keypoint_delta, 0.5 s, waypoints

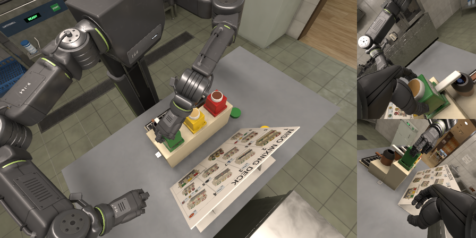R -182 549 21, 0 100 0, 84 0 55, 22, tips 13 22 104, 20 57 105, 6 56 105, -9 34 55, -18 33 50. L -83 516 229, -1 100 2, 77 0 64, 50, tips 12 -7 105, 20 -69 105, 6 -70 105, -8 -35 48, -18 -34 43. Base. Camera 750, -9 88 47, 99 10 0

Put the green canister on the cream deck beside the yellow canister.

R500500500496500498503500502t500500500i500501500m500500500r500500500l499500500 L499514500489500492512500511t504468493i499516498m500516496r500499499l500499499 B500500500
